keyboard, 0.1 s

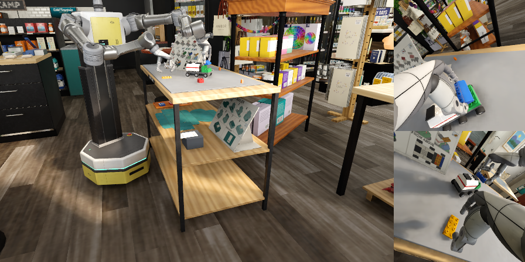R -209 266 1682, 0 100 0, 98 0 20, 33, tips 14 16 125, 16 85 126, 7 47 80, -11 43 72. L 62 209 1712, 0 100 -1, -38 -1 -93, 38, tips 13 -15 134, 16 -89 135, 7 -49 68, -11 -47 60. Base. Camera 1167, -1 38 92, 100 2 0

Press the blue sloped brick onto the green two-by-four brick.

R> x1 L> d1 s1 x15
